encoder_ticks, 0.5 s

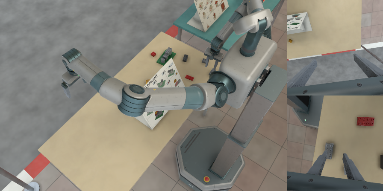R joints 66 63 -123 125 -138 56 -14, 331 -350 62, 1 0 -100, 100 8 1, 54. L joints -35 127 29 77 120 -74 6, 645 566 576, 21 0 -98, 0 100 0, 128. Torso joints 916. Base. Camera -126 924 1658, 37 -40 -84, -78 -63 -4
2799,2770,645,3474,478,2690,1893,54,1653,3494,2373,2923,3418,1209,2115,128,916,0,0,2048

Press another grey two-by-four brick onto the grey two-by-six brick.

2744,2786,661,3483,429,2689,1910,54,1653,3494,2373,2923,3418,1209,2115,128,916,0,0,2048
